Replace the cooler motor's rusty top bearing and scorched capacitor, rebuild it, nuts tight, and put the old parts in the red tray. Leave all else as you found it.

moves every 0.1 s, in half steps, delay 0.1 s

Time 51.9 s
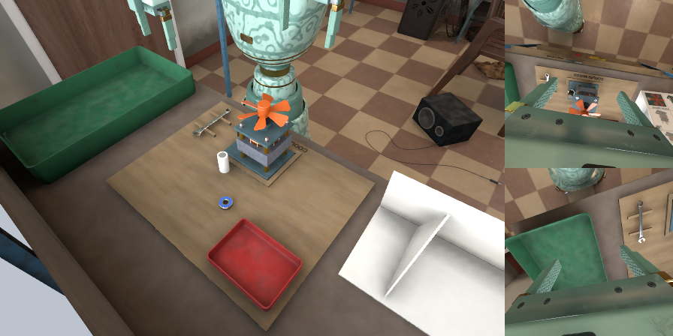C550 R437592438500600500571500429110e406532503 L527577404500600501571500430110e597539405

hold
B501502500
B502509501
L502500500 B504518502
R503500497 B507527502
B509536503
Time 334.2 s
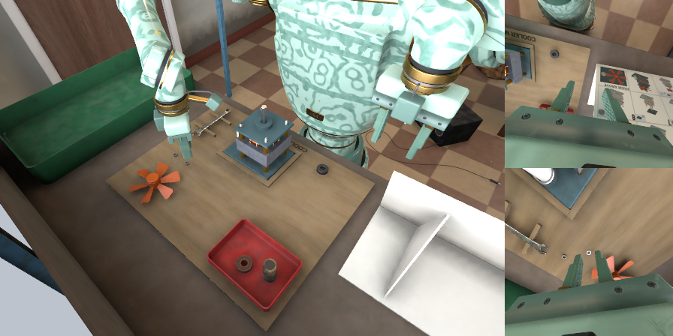C550 R456628369500600500536500407024e436555436 L559595338500600500575500434052e629543321

R490510500500454500500
R496504501500476500500
hold
hold
R500514500500500500500
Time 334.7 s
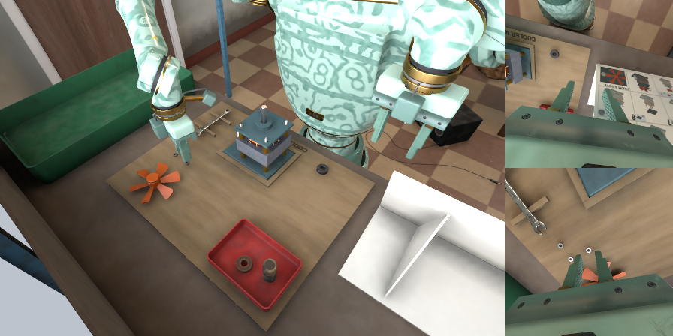C550 R455630369500600500555500416024e436555436 L559595338500600500575500434052e629543321

R500530502
R502536502500498500500
R502532502
R500518502
hold
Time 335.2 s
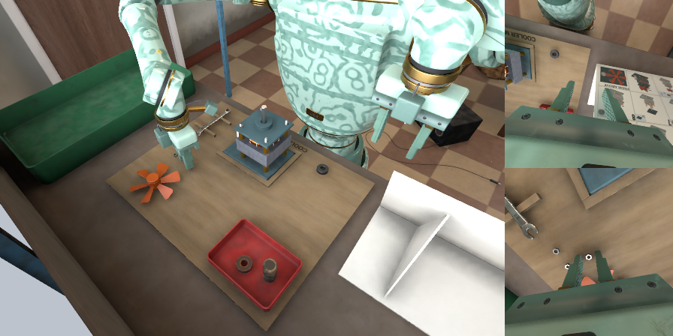C550 R455638369500600500556500417024e436559435 L559595338500600501575500434052e629543321

R500498500
hold
R502500500500500500476
hold
hold
hold
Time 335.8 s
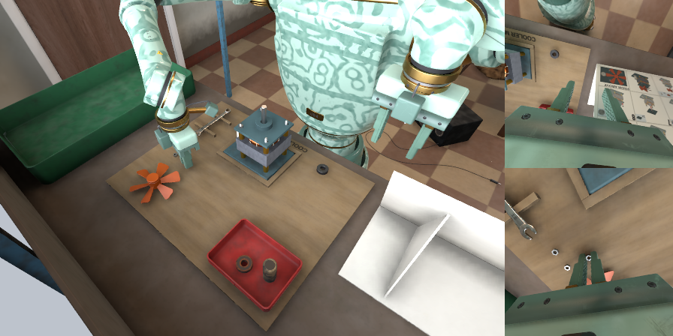C550 R455638369500600500556500417009e436560435 L559595338500600501575500434052e629543321

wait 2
R500478502
R503458504
R518448509500496500500
R537448515500492500500
R559448524500488500500
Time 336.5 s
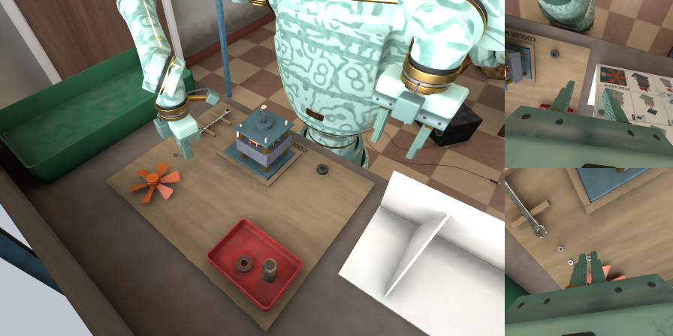C550 R459628370500600500558500419009e436554437 L559595338500600501575500434052e629543321

R575448531502484500500
R586446535502480500500
R590442536502480500500
R590442536500480500500
R590444538500480498500
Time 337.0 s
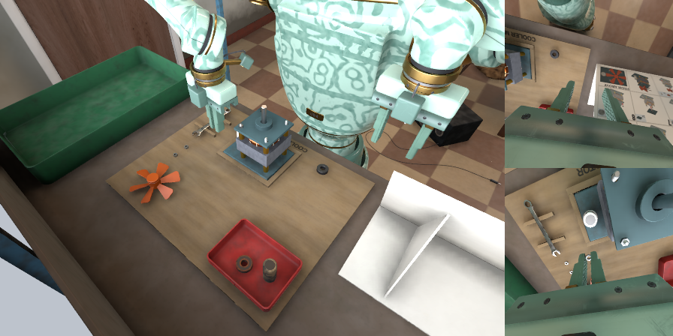C550 R483611380499600499572500431009e439544436 L559595338500600501575500434052e629543321

R588446535502480498500
R587448529502480500500
R587460506502482500500
R584474482502482498500
R578486459500482498500
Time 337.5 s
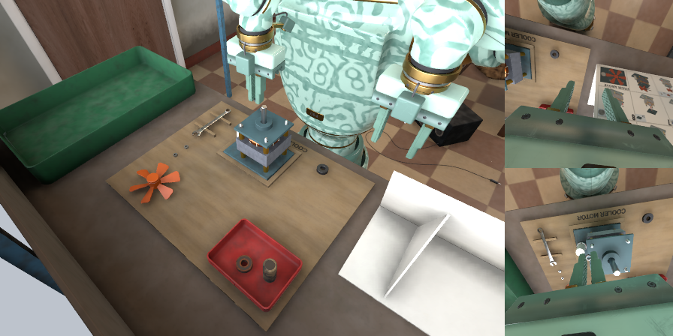C550 R506601381500600501583501445009e448536427 L559595338500600500575500434052e629543321

R570496448500484498500
R555500455500488500500
R537500469498492500500
R519498482498494498500
hold
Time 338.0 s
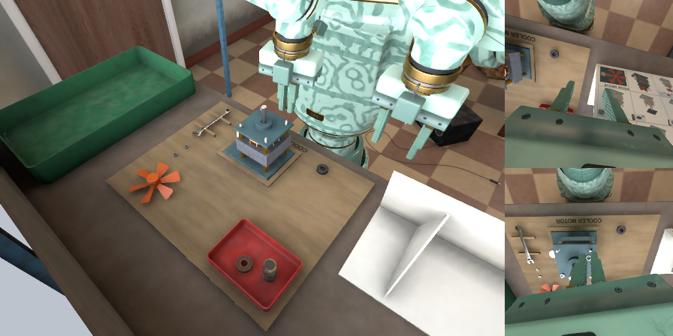C550 R516601373500600500588500452009e459535415 L559595338500600500575500434052e629543321

R500500500
hold
hold
hold
R500512502
R498524502
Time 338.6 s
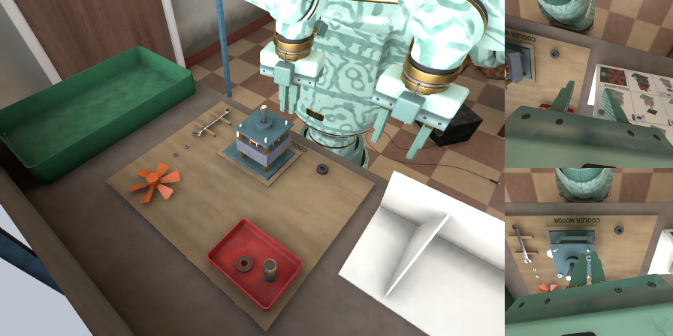C550 R516603373500600500588500452009e458536415 L559595338500600500575500434052e629543321

R498530500
R498526500
R500516502
hold
hold
